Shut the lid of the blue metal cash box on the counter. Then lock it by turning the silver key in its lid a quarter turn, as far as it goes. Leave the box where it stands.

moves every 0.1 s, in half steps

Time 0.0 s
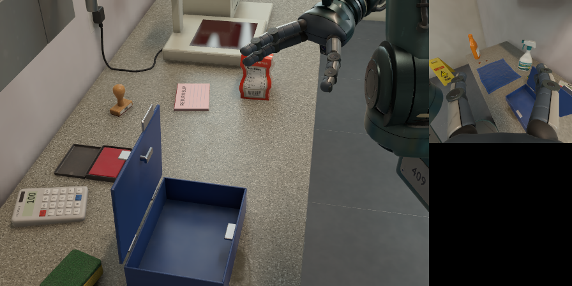C537 R523585403437528428425501566106t500437622i510562623m490562623e558525407

Rt500501500i500499500m500499500
R490506507504500499500t500509500i500491500m500491500
R472514520513502496500t500512500i500488500m500488500
R452526536523502495500t500511500i500489500m500489500
R434536547531502493500t500508499i500490499m500490499
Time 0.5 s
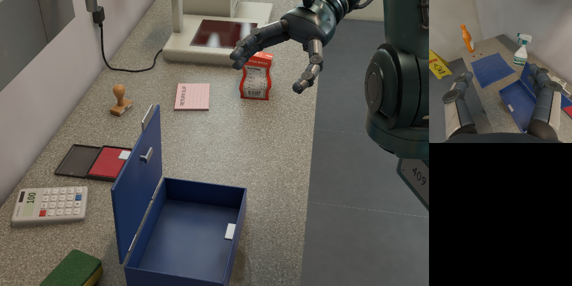C537 R515590409437538432425495566087t500449623i510550624m490550624e556526408

R424542553536504494500t500507499i500490499m500490499
R423544555538506495500t500506500i500489500m500489500
R423544555538506495500t500506500i500488500m500488500
R423542555537506496500t500507500i500488500m500488500
R424542553537506496500t500508500i500489500m500489500
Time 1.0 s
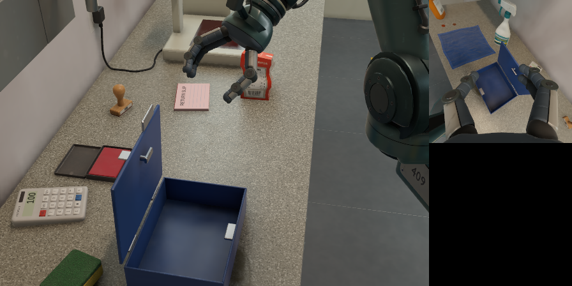C537 R494602424438561450427478564061t500458622i510534623m490534623e547530410

R424544553538506497500t500508500i500495500m500495500
R427542551538506497500t500508500i500496500m500496500
R433538548536508497500t500508500
R444532540528508498500t500499500i500497500m500497500
R456526532524506500500t500508499i500491499m500491499
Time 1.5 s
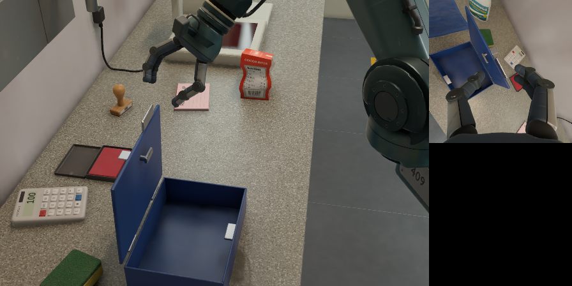C537 R476612437438574474429462559047t500467622i510528623m490528623e537536412

R469520526518504499500t500504500i500499500m500499500
R479514519513504499500t500510499i500494499m500494499
R490506509508502500500t500501500i500503500m500503500
R497502503
hold
